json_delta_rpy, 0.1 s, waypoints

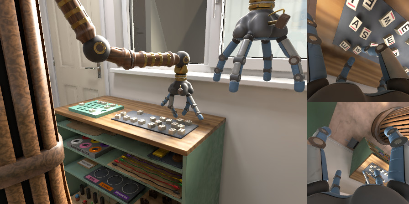R 416 -418 319, 0 0 -100, 0 100 0, 195, tips 0 -110 179, 109 0 179, 0 109 179, -109 0 179. L 648 28 63, -1 0 -100, -99 12 1, 36, tips 0 28 179, 143 0 160, 0 -28 179, -146 0 158. Base. Camera -180 -648 419, 66 70 -26, 73 -69 -1

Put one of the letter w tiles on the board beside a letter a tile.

{"right": {"position": {"x": 0.2, "y": 0.0, "z": -0.1}, "rotation": {"roll": 0.0, "pitch": -0.1, "yaw": 0.0}}, "left": {"position": {"x": 0.5, "y": -0.1, "z": -5.2}, "rotation": {"roll": -0.3, "pitch": -0.3, "yaw": 0.2}, "thumb": {"thumb_x": 0.0, "thumb_y": 0.1, "thumb_z": 0.0}, "index": {"index_x": 3.3, "index_y": 0.0, "index_z": -3.2}, "middle": {"middle_x": 0.0, "middle_y": -0.4, "middle_z": 0.4}, "ring": {"ring_x": 0.5, "ring_y": 0.0, "ring_z": 0.0}}, "base": {"forward": 0.3, "left": 0.0, "turn_left": 0.0}}
